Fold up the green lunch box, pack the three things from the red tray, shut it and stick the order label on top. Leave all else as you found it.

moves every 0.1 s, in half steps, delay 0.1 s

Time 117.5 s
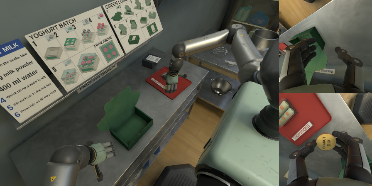C549 R542687424493599513518514403048t500468644i523527646m500534647r477527646e618594427 L453671309509593537407520470052t500536645i523466647m500466647r477466647e457586211

R449498447506448502500e446486501
R451498447506448502500e446486499
R451496449508450499500e444494500
R451498447506452500500e438500496
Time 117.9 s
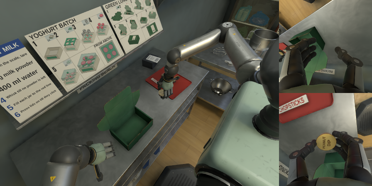C549 R529686411487598515558519421048t500468644i523527646m500534647r477527646e602592427 L453671309508593537407520470052t500536645i523466647m500466647r477466647e457586211

R444498441502462498500e425494491
R436496434500474498500
R427496424498488496500e388480471
R421496419496498494500e377476460
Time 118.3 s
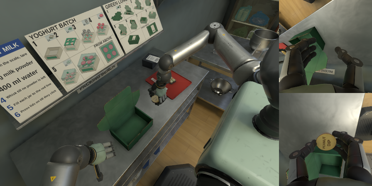C549 R515686396487598512574518435048t500468644i523527646m500534647r477527646e583589423 L453671309508593537407520470052t500536645i523466647m500466647r477466647e457586211

R419496417494500494500e385486453
R423498419494500494500e397498448
R425496419494500494500e398486436
R423496419494500494500e401484428
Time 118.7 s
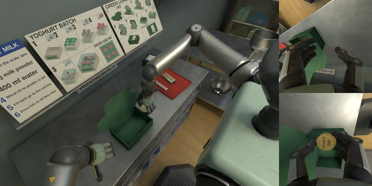C549 R497686377492599508574511434048t500468644i523527646m500534647r477527646e559586411 L452671309509593537407520470052t500536645i523466647m500466647r477466647e457586211

R421496419494500494500e407496424
R423498419494500494500
R423496419494500494500e422498413
R427500422494500494500e430496408
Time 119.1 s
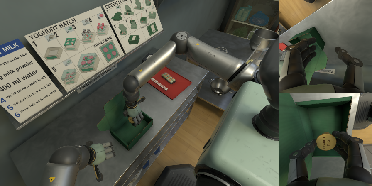C549 R480686359498600503575503434048t500468644i523527646m500534647r477527646e540585393 L452671309509593537407520470052t500536645i523466647m500466647r477466647e457586211

R444510441496500496500e447510425
R465522460496500498500
R485518483
R498510498
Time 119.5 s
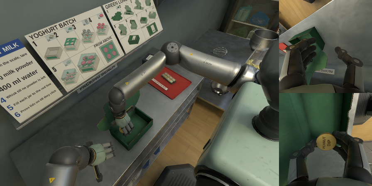C549 R471689349501600500575500434048t500468644i523527646m500534647r477527646e532588381 L452671308509593537407520470052t500536645i523466647m500466647r477466647e457586211

hold
hold
R504498500
hold
